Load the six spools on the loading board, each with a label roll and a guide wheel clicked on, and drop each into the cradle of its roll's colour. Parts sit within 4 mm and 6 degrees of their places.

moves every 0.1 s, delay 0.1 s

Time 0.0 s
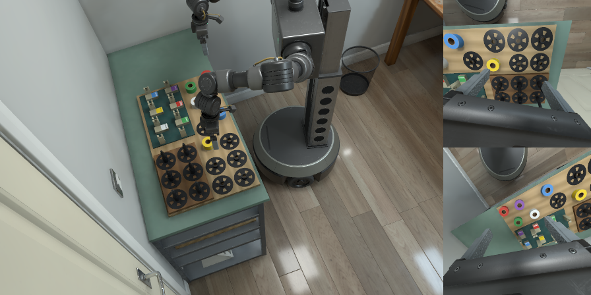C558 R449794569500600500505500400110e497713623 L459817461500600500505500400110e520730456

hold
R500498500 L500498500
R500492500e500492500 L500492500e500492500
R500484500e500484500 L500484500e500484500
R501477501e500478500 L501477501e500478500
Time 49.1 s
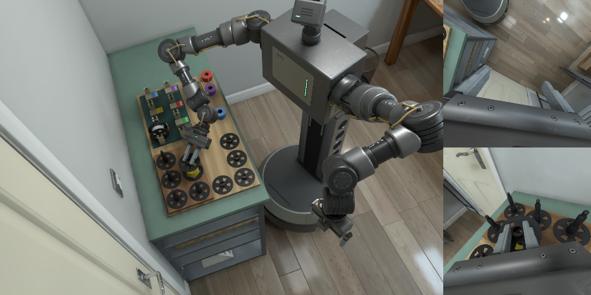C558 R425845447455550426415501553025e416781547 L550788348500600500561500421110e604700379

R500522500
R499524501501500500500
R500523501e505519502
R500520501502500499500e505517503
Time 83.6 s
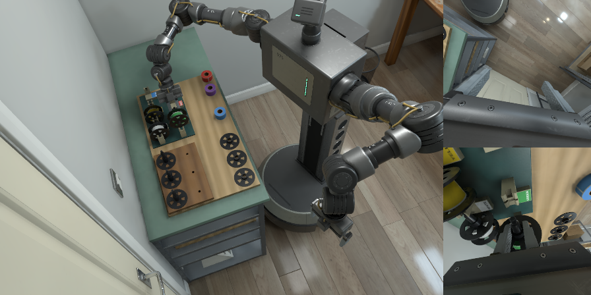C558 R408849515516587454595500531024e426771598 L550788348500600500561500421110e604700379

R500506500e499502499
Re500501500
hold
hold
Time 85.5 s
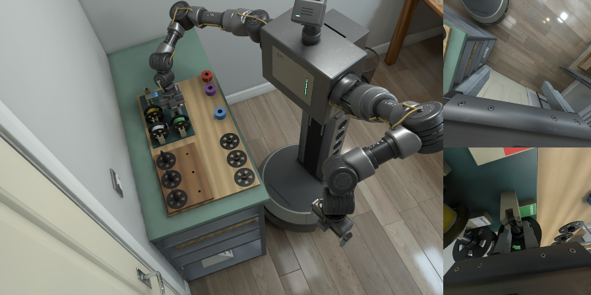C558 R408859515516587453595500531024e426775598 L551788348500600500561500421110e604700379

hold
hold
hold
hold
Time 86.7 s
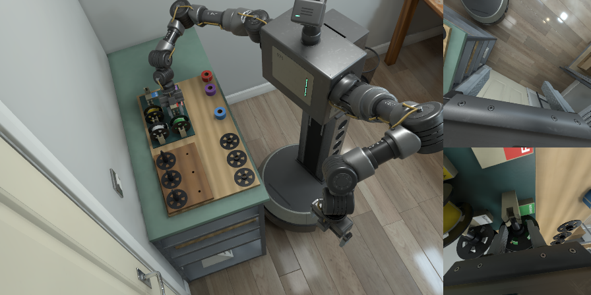C558 R408855517515587453595500531041e427773600 L550788348500600500561500421110e604700379

R503479523504487507500
R508491527504484509500
R513499529504483510500
R515502530504483510503
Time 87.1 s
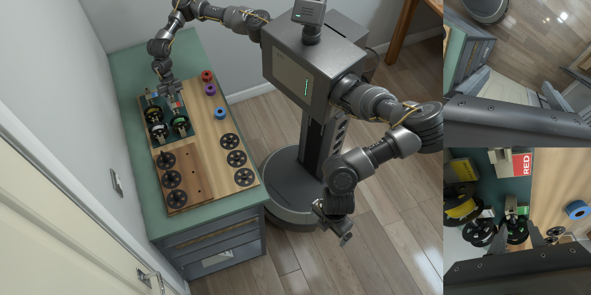C558 R409847528513591460587509549041e431767607 L550788348500600500561500421110e604700379

R516502531505483511500
R517502531505483511504
R516502530505483510500
R516502530504482510505
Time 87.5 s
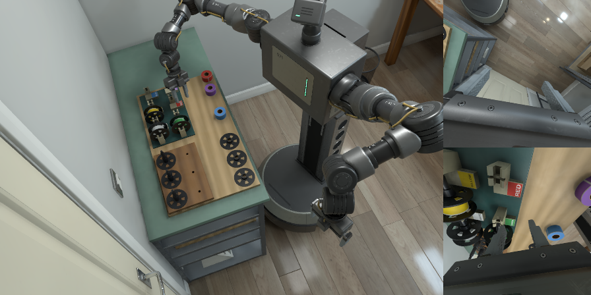C558 R415848540508594468571517569047e438765616 L550788348500600500561500421110e604700379

R516502531504482510500
R517502531504483510505
R517502530505484510500
R516502529505484511504
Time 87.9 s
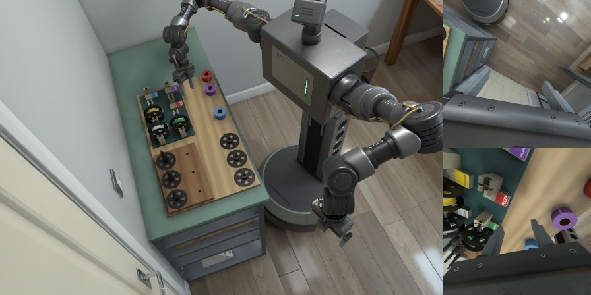C558 R422849553501597475549522585057e446763624 L550788348500600500561500421110e604700379

R516502530505483511500
R517502530504482510505
R517502530504483510500
R518503531504483510504e535492522
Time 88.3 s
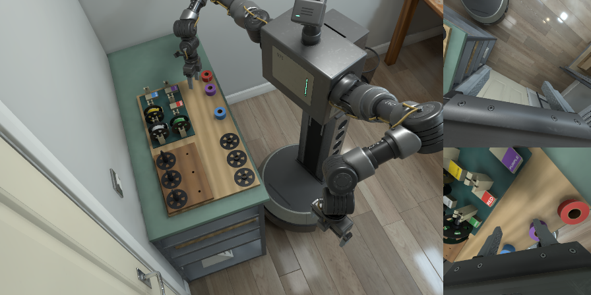C558 R427849564492598480527522594066e454760631 L550788348500600500561500421110e604700379

R518502531505483511500e537494521
R517502529504483511500
R517502530504483511500
R518503531504483510500
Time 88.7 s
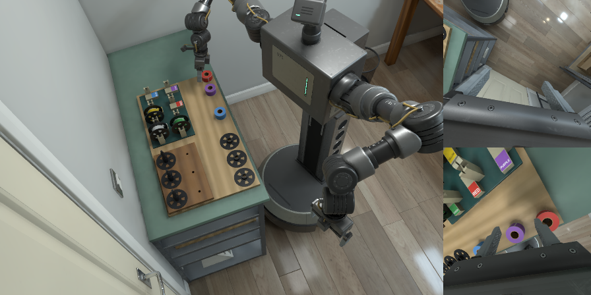C558 R435851578481597482497517598070e474756641 L550788348500600500561500421110e604700379

R518502530505483510500
R517503530505483511500
R513506525504483511500e553505510
R508511519504483510500e546515507
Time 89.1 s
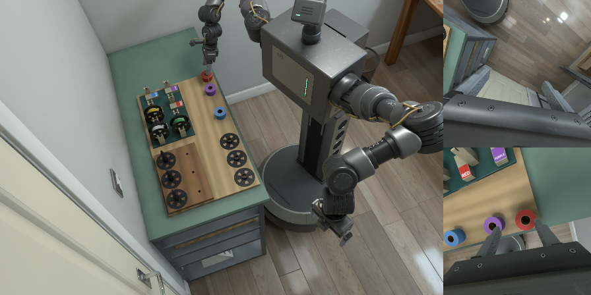C558 R441851589472595483474510596070e490754646 L550788348500600500561500421110e604700379

R502514509504485509500e529519504
R497515501503489507500e513518502
R496511498502494503500
R498505498501497501500
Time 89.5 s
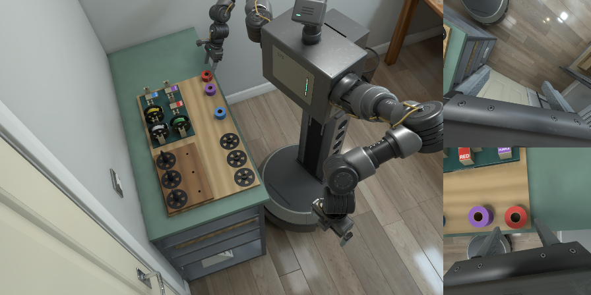C558 R443857593464591481454500589070e503762648 L551788349500600500561500421110e604700379

hold
hold
hold
hold
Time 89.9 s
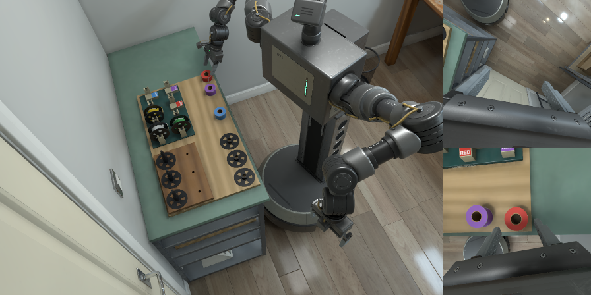C558 R443858593464591481452499588070e503762648 L551788348500600500561500421110e604700379

R496506498499500501500
R493512496
R491517495
R491520495499500500500
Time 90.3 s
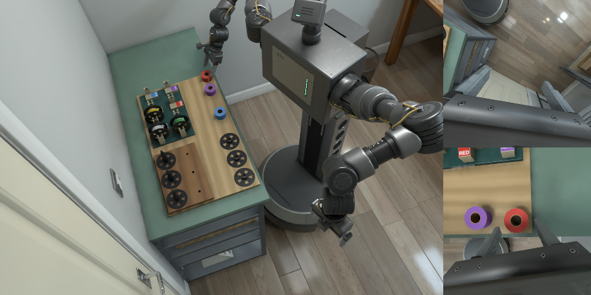C558 R441861592463591480452500588070e500766648 L551788348500600500561500421110e604700379

R492519495
R494515497
R497508498
Re501505500
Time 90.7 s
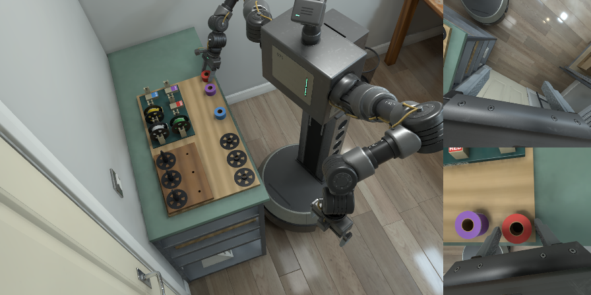C558 R438868590463591479452501588070e496770647 L550788348500600500561500421110e604700379

hold
R500499500500500500482
R500500500
hold
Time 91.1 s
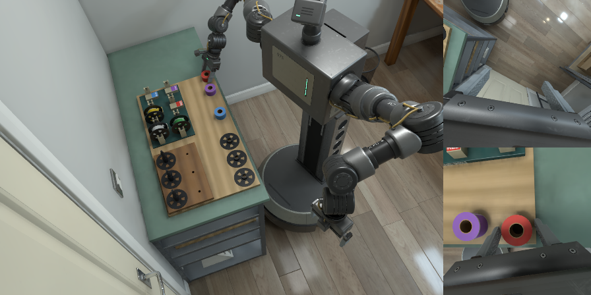C558 R438868590463590479452501588070e496771647 L551788348500600500561500421110e604700379

hold
hold
R500500500500500500496
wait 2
R500489499500499500500
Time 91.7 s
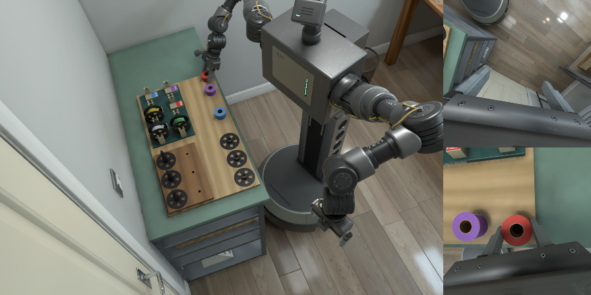C558 R438869590463591479452500588055e496771647 L551788348500600500561500421110e604700379

R499479496500497500500
R494473482500494500500
R489474466500491500500
R484477454500488500500
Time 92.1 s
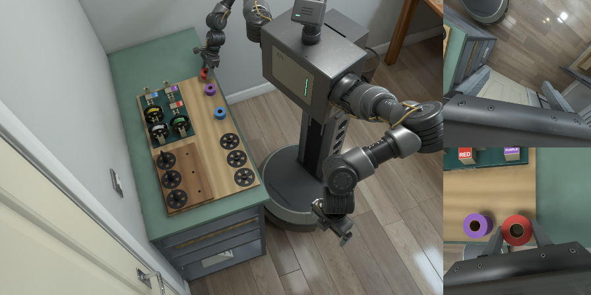C558 R436860585464590477448501585055e490765646 L551788349500600500561500421110e604700379

R481482450500488500500e445498485
R480483448500488500500e442502479
R481483448500488500500
R482483448500487500500
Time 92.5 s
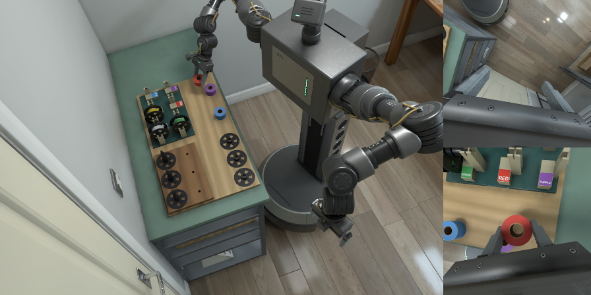C558 R429853565468590472434500575055e467764638 L550788348500600500561500421110e604700379

R482484447500487500500
R481484447500488500500
R481485448500489500500
R482485448499488500500
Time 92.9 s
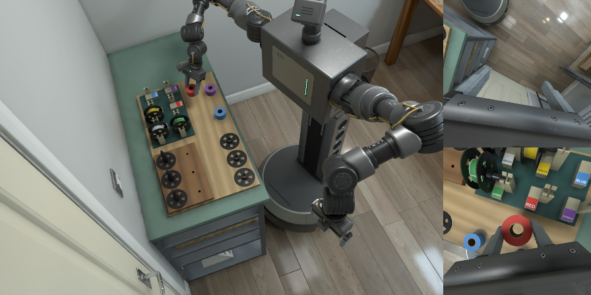C558 R423847546473591467423500564055e450764627 L551788348500600500561500421110e604700379

R482484449499488500500
R482484448500488500500
R482484448500488500500e466489454
R481485448500488500500e470488454
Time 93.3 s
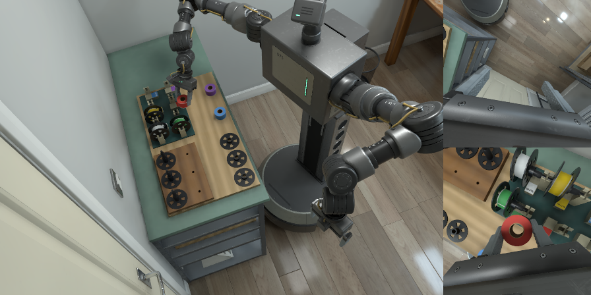C558 R414840522480591462412501548055e430761605 L551788349500600500561500421110e604700379

R481484448500488500500e474487454
R482485449500488500500e477489453
R482485449499488501500e481490454
R482488449499488501500
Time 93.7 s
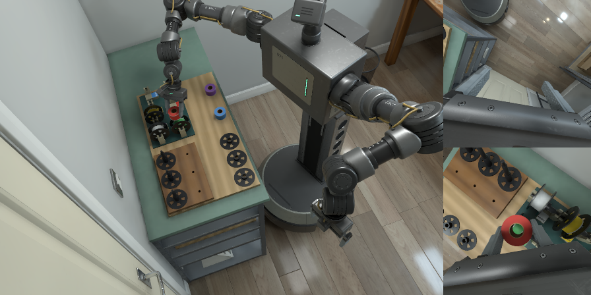C558 R408835504487591460406501534055e422757591 L550788348500600500561500421110e604700379

R481492448499488500500
R481496447500488500500
R481503447500488500500
R483509450500489501500
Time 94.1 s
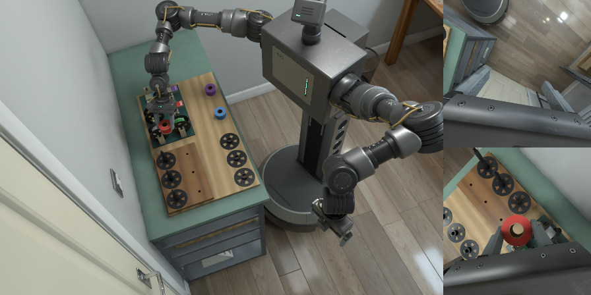C558 R400831482494590458402501517055e416755570 L550788348500600500561500421110e604700379

R485514456499490501500
R490518472499493501500
R495519489
R498513499500500500500
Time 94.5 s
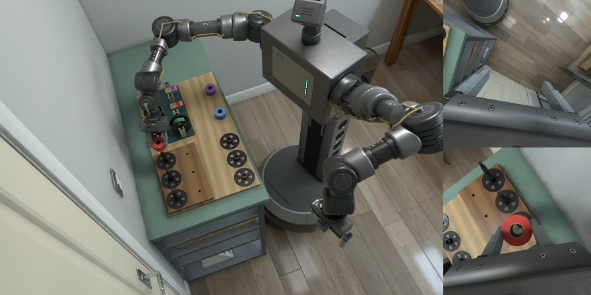C558 R394837464500590457400501503055e414759550 L550788348500600500561500421110e604700379

R499506502
hold
hold
R501500500
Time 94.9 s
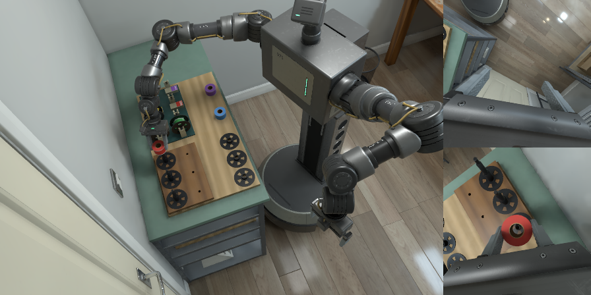C558 R394840464500590457400501503055e414760550 L550788349500600500561500421110e604700379

hold
hold
hold
hold
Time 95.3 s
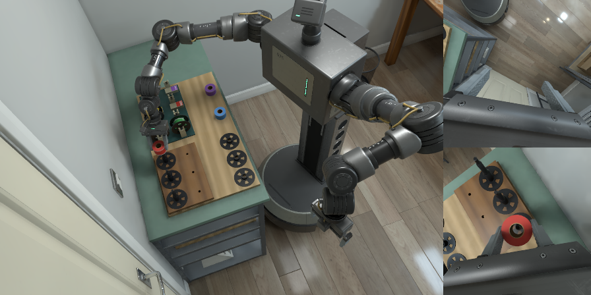C558 R394840464500590457400501503055e414760550 L550788348500600500561500421110e604700379

R501510499501500500500
R502520499502500499500
R501531500
R500535500e501516493
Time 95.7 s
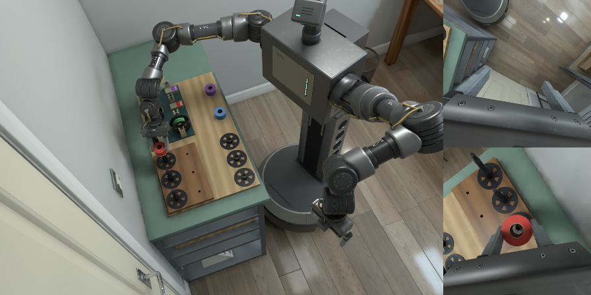C558 R395844464500591458400502503055e414762548 L551788348500600500561500421110e604700379

R500535501
R500530500
R500525501
R500521500
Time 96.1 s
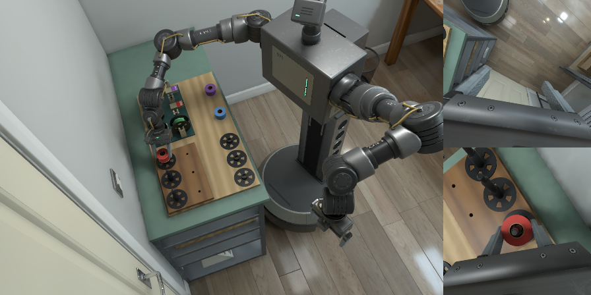C558 R394859464501591459400502503055e415770545 L550788348500600500561500421110e604700379

R500513500
R501507500500500500516
hold
hold
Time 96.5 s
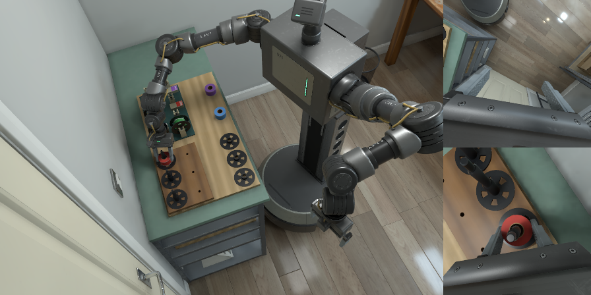C558 R394864464500591459400502503055e415773544 L550788348500600500561500421110e604700379

hold
hold
hold
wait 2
R500489503
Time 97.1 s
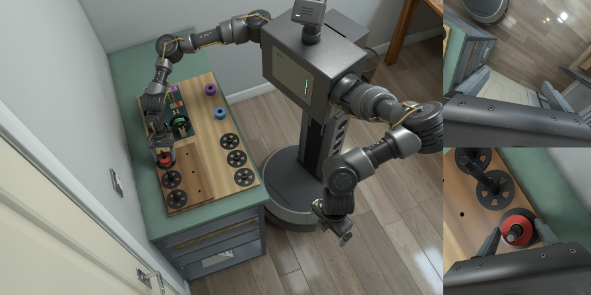C558 R395864464501591459400502503071e415773544 L550788348500600500561500421110e604700379

R500477506
R502463509497499500500
R507456511495498500500
R518453511492498500500
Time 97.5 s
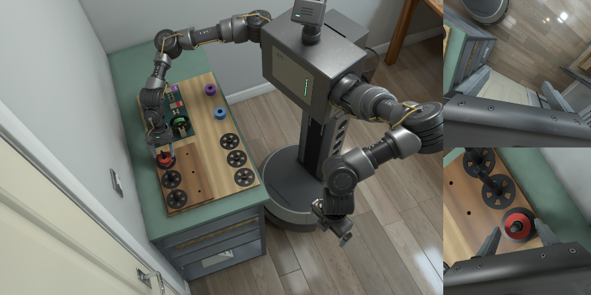C558 R395853466501590457400502502071e414766553 L550788348500600500561500421110e604700379

R531457510489497500493
R544473512487497499500
R551490513487496499488
R554507513488496499500
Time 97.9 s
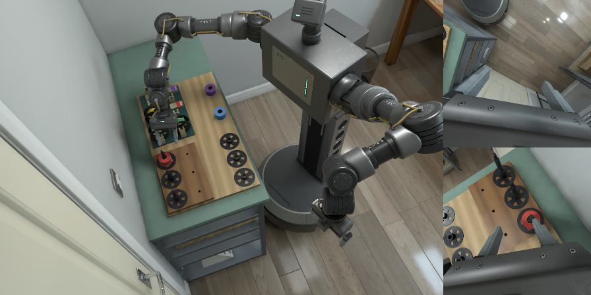C558 R406839470502584445400502499064e415763567 L551788348500600500561500421110e604700379

R553517513489497499493e510522533
R551522513489497499500e511524528
R552523514489497499494e512525526
R552523514489497499500
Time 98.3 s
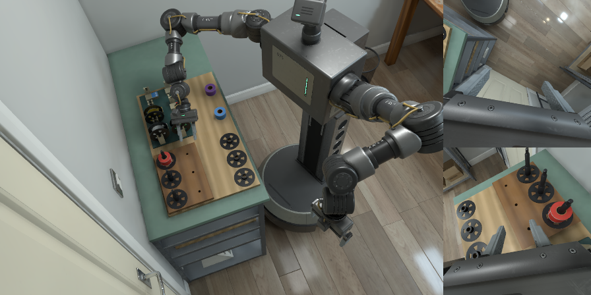C558 R427844476505574433400502494051e419771581 L550788348500600500561500421110e604700379

R552522514490497499496
R553519514489497500500
R553516514489497500500
R553513514490497500500
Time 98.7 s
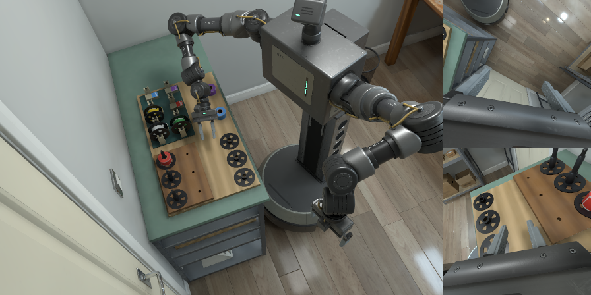C558 R451854482509562422401501489041e426786592 L550788348500600500561500421110e604700379

R549511512490498499500
R532514508492498500500
R515517504494498500500
R503512501e502508498
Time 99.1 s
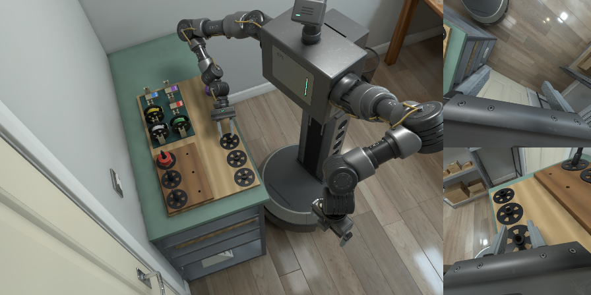C558 R467858487512553416401500486041e432795596 L551788348500600500561500421110e604700379

R501506500
R500502499499500500500
hold
hold
